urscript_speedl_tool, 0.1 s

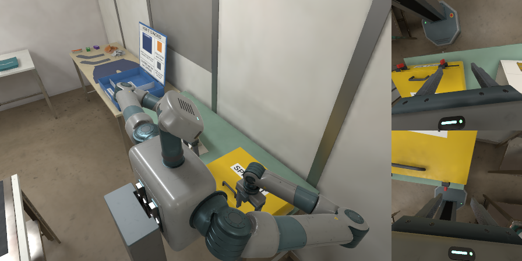R 192 997 641, -3 100 -1, 56 1 -83, 90. L -53 997 998, 11 98 -16, -55 19 82, 90. Base. Camera 2094, -2 63 78, 100 4 0

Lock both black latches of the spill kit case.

speedl(in_tool([-0.013, 0.070, -0.093, -0.01, -0.18, 0.01]), a=5) # right
rq_move(75) # right
speedl(in_tool([0.020, 0.090, -0.121, 0.16, -0.01, -0.01]), a=5) # left
rq_move(75) # left
set_base([0.000, 0.000, 0.00])
